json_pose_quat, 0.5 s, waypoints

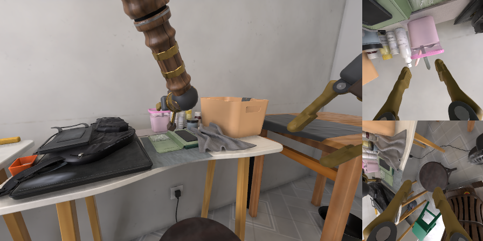R 458 -73 121, 41 42 -81, -57 -57 -59, 50. L 697 323 128, 72 65 -23, -67 74 -2, 56. Camera 171 37 204, 90 38 -22, 39 -92 -1
{"right": {"position": [0.458, -0.073, 0.121], "rotation": [0.285, -0.879, 0.363, -0.117], "gripper": 0.050}, "left": {"position": [0.697, 0.323, 0.128], "rotation": [0.582, -0.291, 0.728, 0.216], "gripper": 0.056}}

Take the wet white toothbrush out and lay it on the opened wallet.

{"left": {"position": [0.703, 0.343, 0.124], "rotation": [0.682, -0.260, 0.653, 0.204]}}
